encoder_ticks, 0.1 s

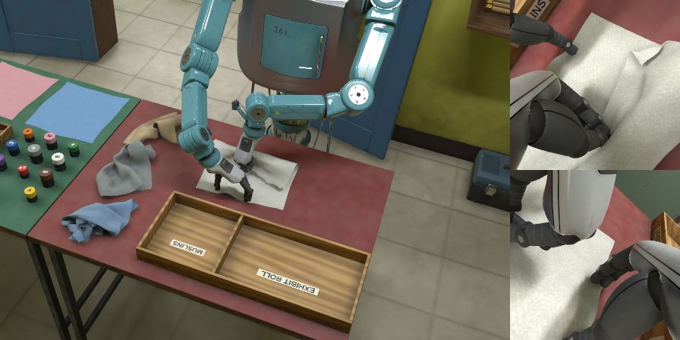R joints 54 5 -40 42 68 -71 -73, 536 -55 775, -6 0 -100, 5 100 0, 76, tips 17 3 125, 21 91 126, 6 96 125. L joints 57 3 -77 77 42 -85 59, 413 -42 791, -46 9 -88, -87 17 47, 0, tips 13 -46 123, 20 -53 125, 3 -50 125. Torso joints 321. Base. Camera 1647 282 2025, -69 -17 -70, -29 95 6
2666,2100,1597,2520,2823,1238,1213,76,17,3,125,21,91,126,6,96,125,2700,2079,1167,2921,2527,1085,2716,0,13,-46,123,20,-53,125,3,-50,125,321,0,0,2048

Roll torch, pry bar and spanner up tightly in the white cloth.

2674,2092,1597,2488,2817,1254,1196,77,15,2,125,21,92,126,4,95,126,2704,2075,1170,2917,2536,1075,2713,0,18,-62,117,20,-39,119,4,-46,123,320,0,0,2048
